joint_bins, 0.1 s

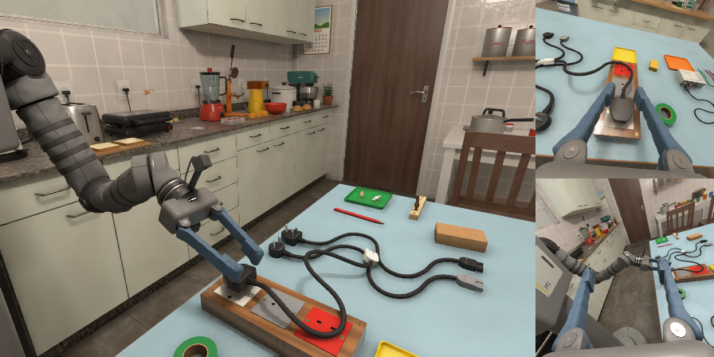R joints 3 34 35 131 -94 104 -55, 361 -244 350, 28 95 -14, 93 -30 -19, 124. L joints 18 7 -32 107 26 -62 25, 620 -28 92, 77 -46 -43, -50 -86 2, 38. Camera 696 -437 380, -8 94 -33, 100 9 -1

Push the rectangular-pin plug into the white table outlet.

128 128 128 128 128 128 128 255 133 123 130 126 138 104 135 33
